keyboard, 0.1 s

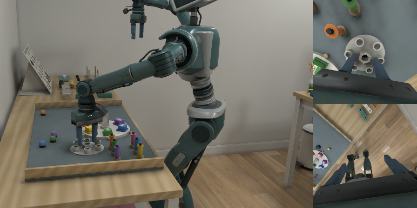R -99 168 1989, 0 100 0, 31 0 95, 110. L -245 511 1262, 0 100 -1, -75 0 -66, 51. Base. Camera 557, 1 27 96, 100 -4 0

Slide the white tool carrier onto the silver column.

L> f4
